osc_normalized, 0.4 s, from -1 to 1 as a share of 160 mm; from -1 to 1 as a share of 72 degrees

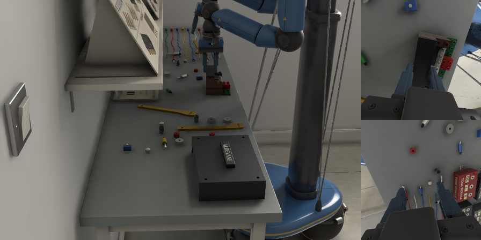R 323 -236 938, 25 -2 -97, 97 1 25, 60. L 308 38 867, 0 0 -100, -100 9 0, 31. Base. Camera 505 1878 1505, -4 -91 -42, -100 5 -1

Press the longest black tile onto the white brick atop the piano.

[0.000, 0.000, 0.000, 0.000, 0.000, 0.000, -0.28, 0.000, 0.000, 0.009, -0.001, -0.002, 0.000, 0.03, 0.000, 0.000, 0.000]
